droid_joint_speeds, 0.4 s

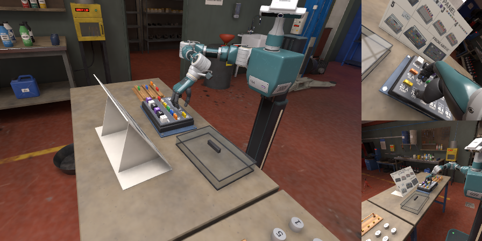R joints 91 43 -89 120 56 -83 78, 520 -65 96, -2 0 -100, 100 0 -2, 29, tips 15 24 124, 24 69 126, 5 68 126, -10 41 64, -22 40 56. Torso joints 637. Base. Camera 940 694 545, -41 -74 -53, -89 46 5

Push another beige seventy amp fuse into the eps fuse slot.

[-0.01, 0.66, 0.03, 0.11, 0.11, 0.28, -0.48, 0.69, 0.000, 0.000, 0.000, 0.000, 0.000, 0.000, 0.000, 0.000, 0.000, 0.000, 0.000, 0.003, 0.001, -0.001, 0.006, -0.001, 0.000, 0.000, 0.000]
